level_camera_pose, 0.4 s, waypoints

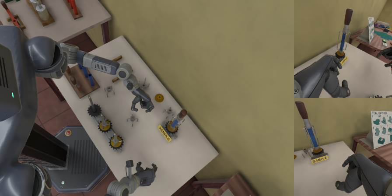R 109 1073 95, 6 83 55, 99 0 -11, 32, tips 15 14 124, 15 79 126, 7 44 75, -10 40 67, -21 39 60. L 79 1057 357, -8 70 -71, -100 -9 2, 24, tips 16 -20 106, 16 -74 107, 7 -43 74, -10 -40 66, -21 -39 60. Base. Camera 1946, 9 92 38, 99 -10 0
R527768274506583555599500489032t500500500i500500500m500500500r500500500l500500500 L520764339492570429400491502024t500500500i500500500m500500500r500500500l500500500 B500500500

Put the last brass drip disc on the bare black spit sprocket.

Rm500500499 L529764351520574436409489459024
